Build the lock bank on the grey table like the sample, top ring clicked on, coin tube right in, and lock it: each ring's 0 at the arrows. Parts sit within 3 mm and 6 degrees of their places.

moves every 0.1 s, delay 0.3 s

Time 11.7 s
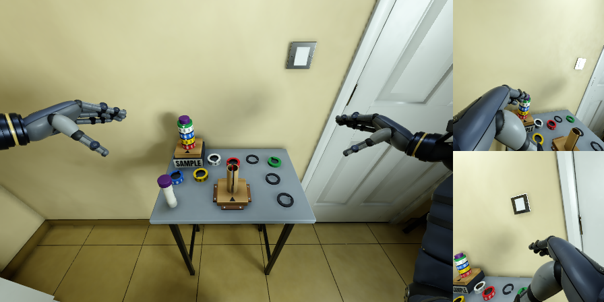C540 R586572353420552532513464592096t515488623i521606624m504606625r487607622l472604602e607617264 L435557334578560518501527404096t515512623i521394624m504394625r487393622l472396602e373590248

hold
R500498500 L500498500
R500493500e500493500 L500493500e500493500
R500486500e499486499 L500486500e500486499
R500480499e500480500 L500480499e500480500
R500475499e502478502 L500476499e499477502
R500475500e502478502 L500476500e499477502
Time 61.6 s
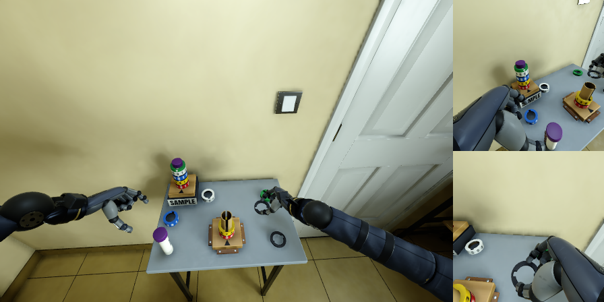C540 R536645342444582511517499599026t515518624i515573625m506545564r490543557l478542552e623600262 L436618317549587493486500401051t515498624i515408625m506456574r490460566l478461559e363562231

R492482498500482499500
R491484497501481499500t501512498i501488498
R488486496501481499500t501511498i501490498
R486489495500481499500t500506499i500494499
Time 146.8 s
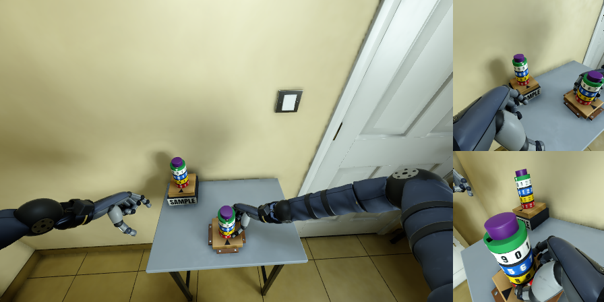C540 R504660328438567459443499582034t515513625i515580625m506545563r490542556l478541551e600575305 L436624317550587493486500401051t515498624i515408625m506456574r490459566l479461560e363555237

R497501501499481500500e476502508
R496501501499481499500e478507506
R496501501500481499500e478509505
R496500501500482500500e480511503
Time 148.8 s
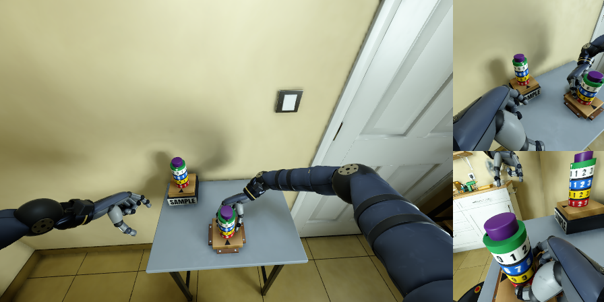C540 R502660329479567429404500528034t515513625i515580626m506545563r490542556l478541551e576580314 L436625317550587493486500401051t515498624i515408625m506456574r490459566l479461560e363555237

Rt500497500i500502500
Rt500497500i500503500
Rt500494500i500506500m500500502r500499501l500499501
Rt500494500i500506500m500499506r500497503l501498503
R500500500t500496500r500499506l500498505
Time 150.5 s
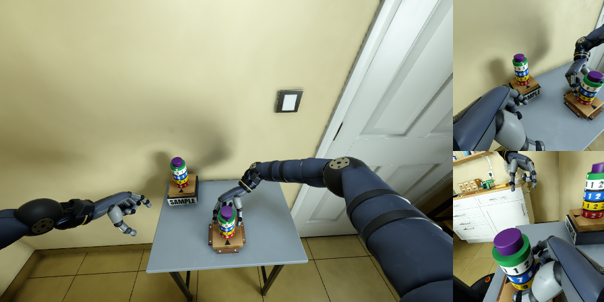C540 R502653329492567426401500511047t515504625i515589625m506544574r490540566l479539559e571576316 L436625317550587493486500401051t515498624i515408625m506456574r490459566l479461560e363555237

Rt500510500i500489500
Rt500510500i500489500
Rt500509500i500488500
Rt501500500i501497500
Rt501505499i501494499m500500499r500500498l500500499
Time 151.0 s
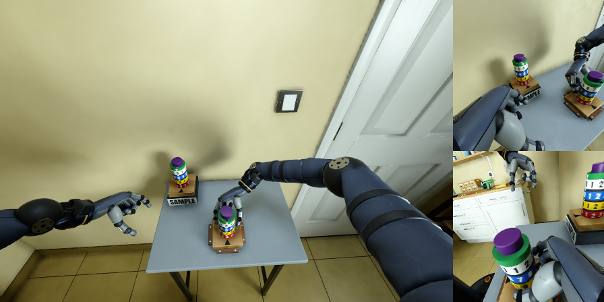C541 R502653329492567426401500511039t515509625i515583626m506544574r490540566l479539559e570576316 L436625317550587493486500401051t515498624i515408625m506456574r490459566l479461560e363555237

Rt501510499i502490499m500500497r500500497l501500497
Rt500511499i501490499r500500497
R501500500500503500500t500513499i501487498m500500497r500500497l501501497
R502500499500510500500m500500497r500500497
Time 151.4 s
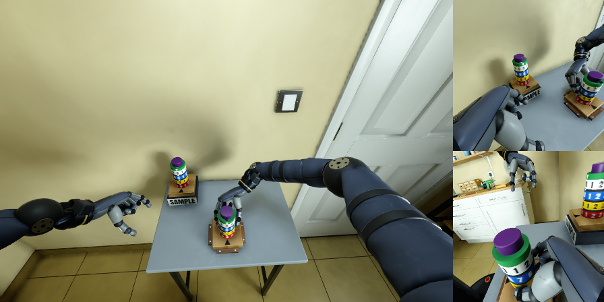C541 R502653329492567426401500511036t515511625i515579626m506544574r490540566l479539559e570576316 L436625317550587493486500401051t515498624i515408625m506456574r490459566l479461560e363555237

R504500499500516500500m500500497r500500497l500500498
R505500499500519500500t501513499m500500497r500500497l500500498
R505500499500519500500
R504500498500519500500m500500497r500501497l500501498
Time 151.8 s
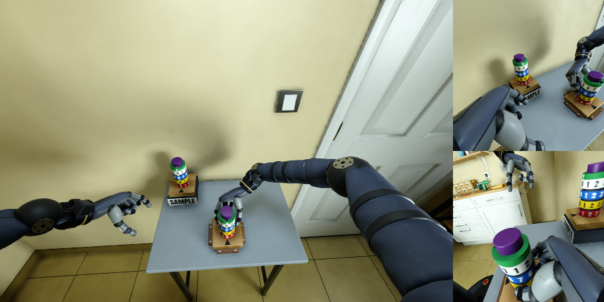C541 R502653329489567427401500515035t515512624i515578625m506544570r490540562l479540556e574576315 L436625317550587493486500401051t515498624i515408625m506456574r490459566l479461560e363555236

R503500498500519500500
R503500498500519501500m500500497l500501498
R503500497500519501500
R504500497500519500500m500501498r499501499l500501499
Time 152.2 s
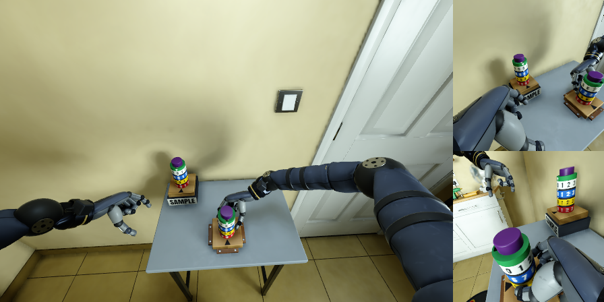C540 R503653329467567434411500545034t515512624i515579625m506544566r490540558l479540553e588573312 L436625317550587493486500401051t515498624i515408625m506456574r490459566l479461560e363555237

R503500497500519500500
R502500497500519500500
R502500497500519500500r500502499
R502500496500519500500
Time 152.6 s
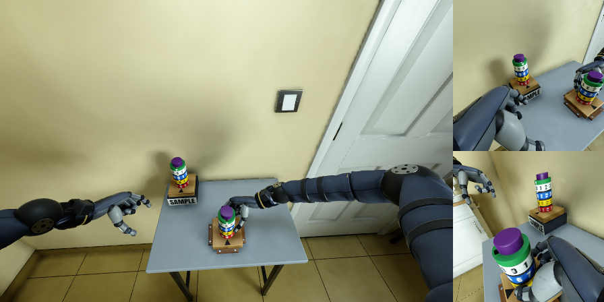C541 R503653328448567447428500569035t515512624i515578625m506544563r490541557l478541551e599574306 L436625317550587493486500401051t515498624i515408625m506456574r490459566l479461560e363555237

R502500496500519500500
R501500496500519500500
R501500496500518500500
R501500496500518500500
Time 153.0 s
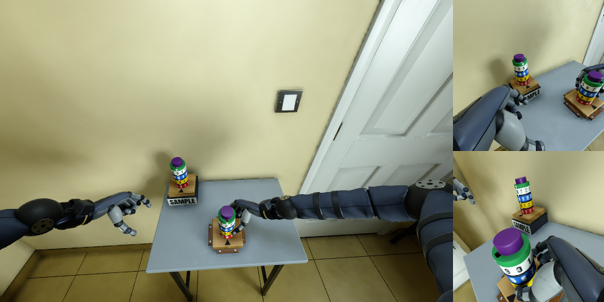C541 R504653328435567464451500587035t515512624i515578625m506545562r490543556l478542551e608578298 L436625317550587493486500401051t515498624i515408625m506456574r490459566l479461560e363555237

R500501496500519501500
R500501496501519501500e500526480
R500500496500519500500e497522485
R499500496500519500500e494522487
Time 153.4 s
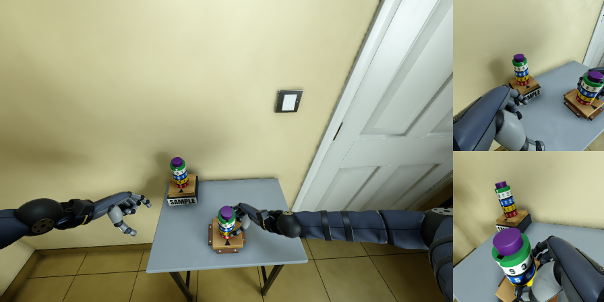C540 R504653327428567483478501598035t515512624i515578625m506545562r490543556l478542551e614589288 L436625317550587493486500401051t515498624i515408625m506456574r490459566l479461560e363555237

R499500496500519500500e491523489
R499500496500519500500e488523491
R498500497501519500500e484523493
R498500497501519500500
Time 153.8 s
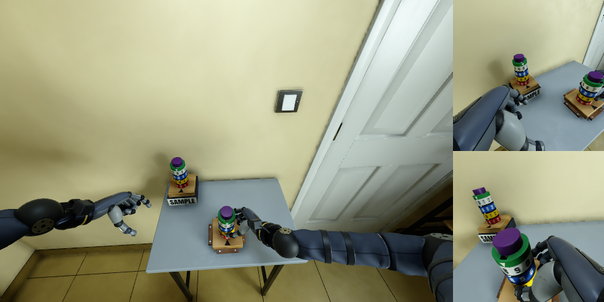C540 R505653326426567505507500600035t515512624i515578625m506545562r490543556l478542551e613599280 L436625317550587493486500401051t515498624i515408625m506456574r490459566l479461560e363555237

R498500496500519500500
R497500496500519500500
R498500498500514500500e481516498
R499501500500502500500
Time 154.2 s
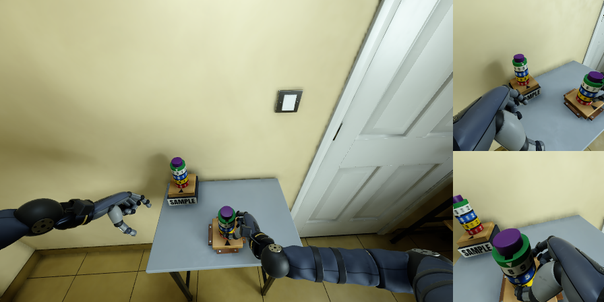C540 R504653326431567527536500593035t515512624i515578625m506545562r490543556l478542551e607609277 L436625317550587493486500401051t515498624i515408625m506456574r490459566l479461560e363555237

R500500502500492500500
R501500502500488500500
R501500502500490500500
R501500501500495500500
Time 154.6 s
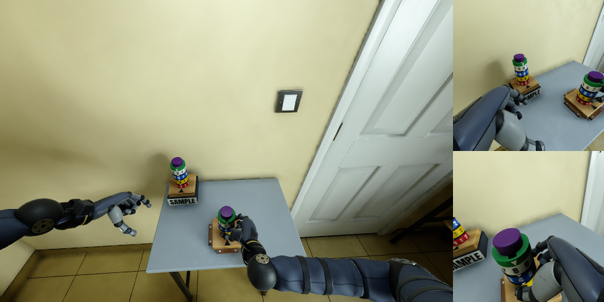C540 R504653325437567539553500585035t515512624i515579625m506545562r490543556l478542551e601615275 L436625317550587493486500401051t515498624i515408625m506456574r490459566l479461560e363555237

hold
hold
hold
Rt501507499i501493499
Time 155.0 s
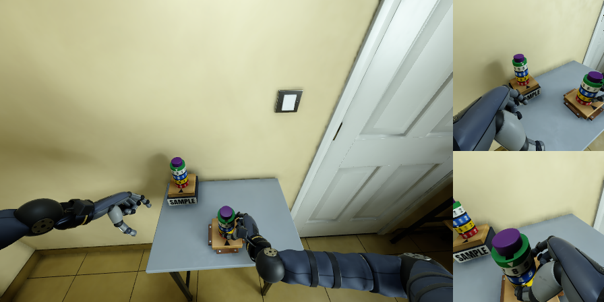C540 R504653325432567530540500592035t515512624i515578625m506545562r490543556l478542551e605611276 L436625317550587493486500401051t515498624i515408625m506456574r490459566l479461560e363555237

Rt500501500i500499500
Rt500499500i500501500
Rt500498500i500502500
Rt500497500i500503500
Rt500494500i500507500m500499502r500499501l500499501
Ri500507500m500499506r500499502
Rt500498500m500498507r500498506l501498505
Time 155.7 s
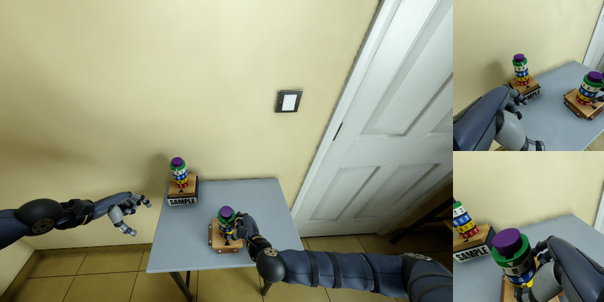C540 R504653325432567530540500592039t515509624i515581625m506545562r490543556l478542551e605611276 L436625317550587493486500401051t515498624i515408625m506456574r490459566l479461560e363555237

Rm500499507r500499504l501499503
Rm500500506r500497504l501499505
Rr500498503l500499504
Rr500499503
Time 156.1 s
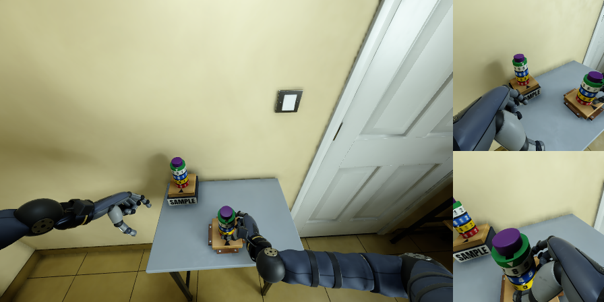C540 R504653325432567530540500592046t515505624i515588625m506543569r490541560l478540554e605611276 L436625317550587493486500401051t515498624i515408625m506456574r490459566l479461560e363555237

R500499499500502500500
R499496498500508500500r500500502l501500501e490507501
R498493498500514500500r500501502
R497492497500516500500
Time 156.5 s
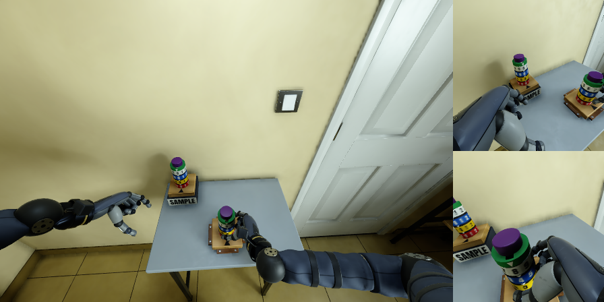C540 R504653325432567530541500591046t515505624i515588625m506543574r490539564l478539558e605611276 L436625317550587493486500401051t515498624i515408625m506456574r490459566l479461560e363555237

R497492497500516500500
R498492498500515500500
R498492498500515500500e475514500
R498492498500516500500e472515498
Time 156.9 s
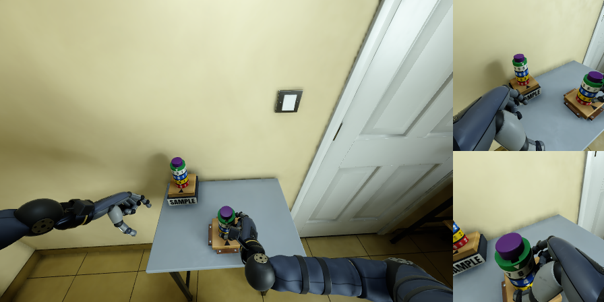C540 R504651325438567541556500583046t515505624i515588625m506543574r490540566l479539559e599616275 L436625317550587493486500401051t515498624i515408625m506456574r490459566l479461560e363555237

R498494498500514499500e475515494
Re486508495
hold
hold
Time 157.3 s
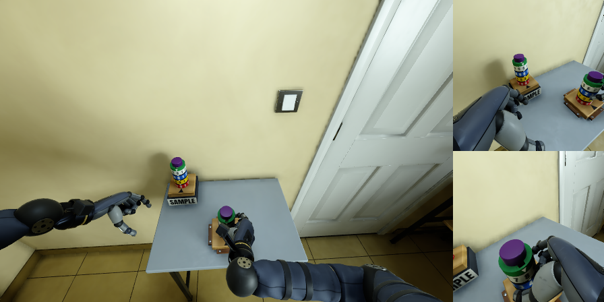C541 R503647324451567556575501566046t515505624i515588625m506543574r490540566l479539559e588623274 L436625317550587493486500401051t515498624i515408625m506456574r490459566l479461560e363555237

R500500500
Re498506489
Re495513477
Re493515471
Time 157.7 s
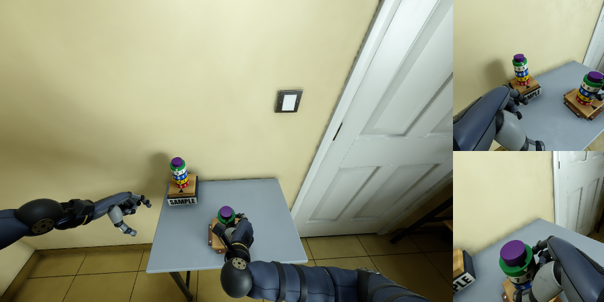C540 R504647324454567558578500563046t515505624i515588625m506543574r490540566l479539559e584625273 L436625317550587493486500401051t515498624i515408625m506456574r490459566l479461560e363555237

Re492514469
Re490513468
Re489511471
hold
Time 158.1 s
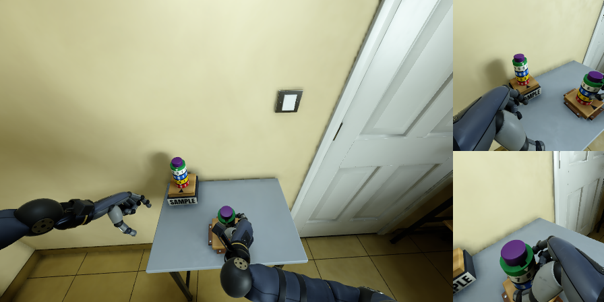C540 R503646324453568557578500563046t515505624i515588625m506543574r490540566l479539559e583630265 L436625317550587493486500401051t515498624i515408625m506456574r490459566l479461560e363555237

hold
hold
Ri500498500
Rt500509500i500490500
